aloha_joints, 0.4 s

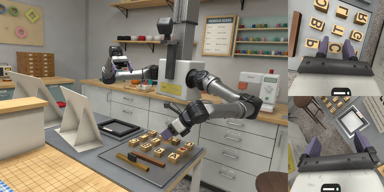R joints 77 32 -48 113 -83 76 2, 471 -35 307, 11 77 -63, 98 -20 -8, 94. L joints 48 73 -48 92 -64 67 -61, 520 426 73, 26 -64 -72, -93 -38 0, 41. Torso joints 271. Base. Camera 1122 1004 409, -61 -77 -20, -79 61 6
[0.837, 1.275, -0.841, 1.599, -1.117, 1.166, -1.065, 0.43, 1.352, 0.564, -0.829, 1.967, -1.445, 1.328, 0.042, 1.00, 0.271, 0.000, 0.000, 0.000]

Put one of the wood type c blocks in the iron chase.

[0.971, 1.131, -0.897, 1.665, -1.252, 1.172, -0.850, 0.32, 1.350, 0.565, -0.830, 1.968, -1.446, 1.327, 0.041, 1.00, 0.272, 0.000, 0.000, 0.000]
